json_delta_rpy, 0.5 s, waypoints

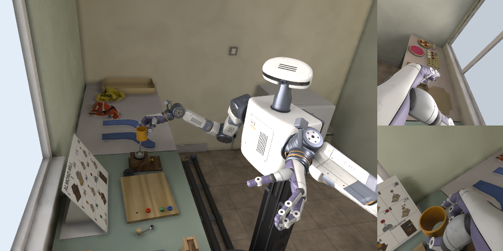R 481 -514 237, 70 43 -57, 52 -85 -1, 35, tips 15 13 124, 15 81 126, 6 45 63, -10 43 56, -22 42 51. L 452 436 572, 92 -6 -39, -3 -100 7, 96, tips 15 12 123, 21 -106 124, 4 -106 125, -13 -107 122, -28 -104 102. Base. Camera 858 826 1040, -38 -79 -48, -92 40 8

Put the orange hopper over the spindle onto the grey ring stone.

{"right": {"position": {"x": 6.0, "y": -22.5, "z": -80.4}, "rotation": {"roll": -0.4, "pitch": 0.1, "yaw": -2.0}, "grip": 0.21, "thumb": {"thumb_x": 1.0, "thumb_y": 12.3, "thumb_z": -1.0}, "index": {"index_x": 1.0, "index_y": -12.0, "index_z": -1.0}, "middle": {"middle_x": 0.0, "middle_y": 0.0, "middle_z": -0.1}, "ring": {"ring_x": -0.1, "ring_y": 0.3, "ring_z": -0.2}, "little": {"little_x": 0.7, "little_y": -0.8, "little_z": 0.6}}, "left": {"position": {"x": -0.1, "y": 0.1, "z": 0.0}}, "base": {"forward": -0.1, "left": -0.2, "turn_left": 0.0}}
